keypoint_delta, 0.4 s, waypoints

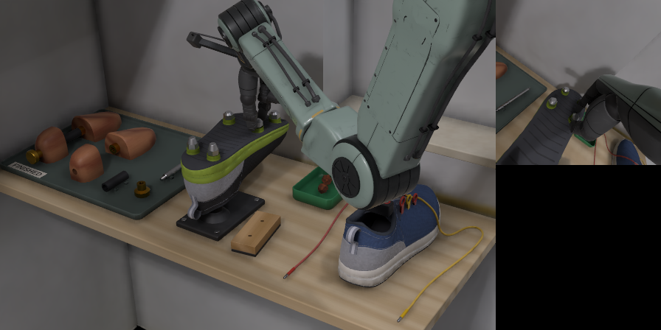R -8 669 1387, -12 99 6, 47 1 88, 11, tips 18 35 148, 21 77 150, 8 54 76, -13 52 67. Camera 1647, -2 49 87, 100 4 0

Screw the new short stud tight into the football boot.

R492500508533502477497502493t500498501i500502500m500499508r500498507
